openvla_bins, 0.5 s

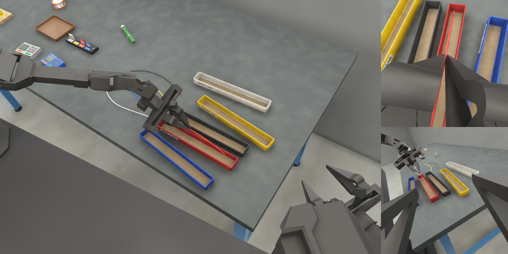R 277 111 702, -47 -61 64, 87 -46 20, 66. L -12 -1 937, 72 58 38, -54 81 -22, 2. Camera 850, -9 -58 -81

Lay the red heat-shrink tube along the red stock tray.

128 128 128 128 128 128 255 133 131 129 129 129 128 6
